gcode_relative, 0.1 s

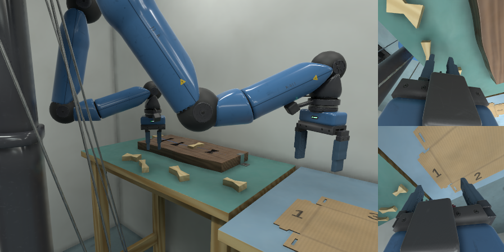R 560 -354 159, 0 0 -100, 0 -100 0, 94. L 305 188 84, 1 0 -100, 95 -33 1, 33. Base. Camera 15 -753 352, 42 89 -18, 90 -43 1

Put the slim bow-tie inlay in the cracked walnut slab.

T2 G91 G1 X-13.1 Y-3.6 Z-5.0 A-0.2 B0.0 C3.3 S32.8
